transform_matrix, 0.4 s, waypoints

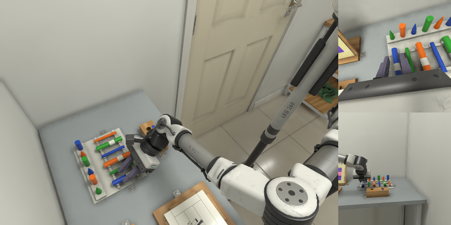R 701 -455 49, 70 -22 -68, -30 -95 0, 28. Base. Camera 865 -164 739, -51 -39 -76, -65 76 5
matrix: 0.644 -0.302 0.703 0.701 -0.206 -0.953 -0.221 -0.455 0.737 -0.003 -0.676 0.049; gripper: 0.028
base: 0.000 0.000 0.000

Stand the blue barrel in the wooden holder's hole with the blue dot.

matrix: 0.642 -0.304 0.704 0.702 -0.205 -0.953 -0.224 -0.456 0.739 -0.001 -0.674 0.027
